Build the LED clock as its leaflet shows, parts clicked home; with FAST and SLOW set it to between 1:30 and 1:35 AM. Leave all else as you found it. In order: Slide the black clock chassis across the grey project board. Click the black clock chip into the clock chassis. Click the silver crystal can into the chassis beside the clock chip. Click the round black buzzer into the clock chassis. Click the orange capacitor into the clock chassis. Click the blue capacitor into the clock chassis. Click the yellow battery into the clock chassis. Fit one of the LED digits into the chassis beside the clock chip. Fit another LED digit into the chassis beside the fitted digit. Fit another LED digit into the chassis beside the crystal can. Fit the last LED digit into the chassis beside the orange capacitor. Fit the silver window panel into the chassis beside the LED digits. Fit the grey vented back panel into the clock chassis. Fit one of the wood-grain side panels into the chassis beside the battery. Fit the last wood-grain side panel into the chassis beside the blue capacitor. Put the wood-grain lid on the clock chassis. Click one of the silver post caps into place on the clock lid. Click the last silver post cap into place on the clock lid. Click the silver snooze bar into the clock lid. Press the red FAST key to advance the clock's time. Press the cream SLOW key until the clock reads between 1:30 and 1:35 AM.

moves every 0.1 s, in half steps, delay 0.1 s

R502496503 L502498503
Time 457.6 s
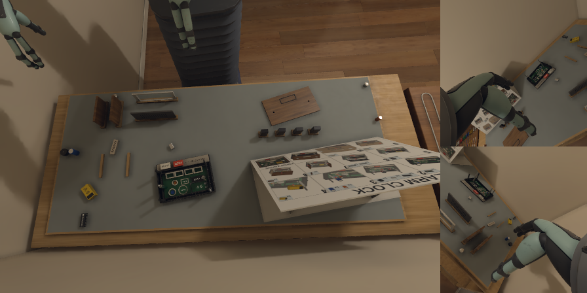C575 R380601345500600500512500401081t513490603i518589604m503590605e361507420 L477581336500600500488500599081t513510603i518411604m503410605e549528364

R502490503
R503478501e526478496
R510474494e524480493
R517478485500498500500e505496490
R525486471e476522487
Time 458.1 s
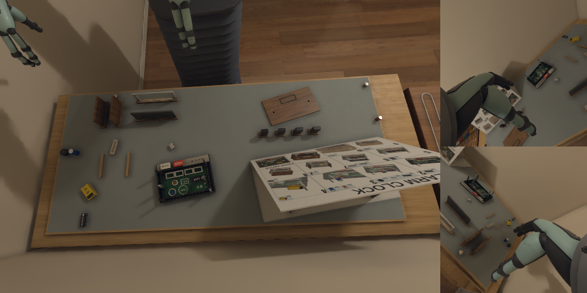C575 R381597344500600500512500401081t513490603i518589604m503590605e365503419 L477581337500600500488500599081t513510603i518411604m503410605e549528364

R535492458498498501500e448550476
R542494446498496501500e442564458
R548494440500496500500
R547498446500496500500
R538498456 L504496502
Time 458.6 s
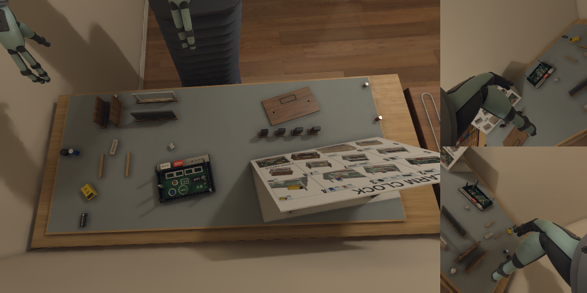C575 R391596330500600501515502401081t513490603i518589604m503590605e354516410 L477581336500600500488500599081t513510603i518411604m503410605e549528364

R529498463497498499500
R530502468
R530506472497498499500
R528510473
R522516475497496499500e527498460
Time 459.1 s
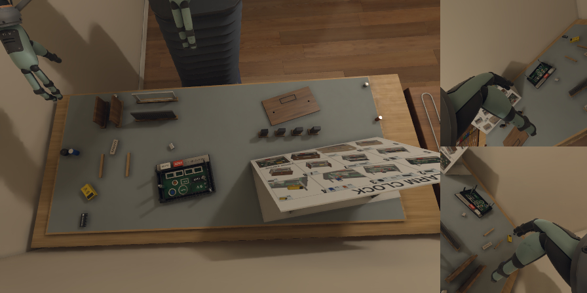C575 R399598320500600501517501401081t513490603i518589604m503590605e358517396 L477581337500600500488500599081t513510603i518411604m503410605e549528364

R519520477e515512463
R517524482499498498500e510518466
R514526489e506520471
R512528493500498500500e507520473
R510530494
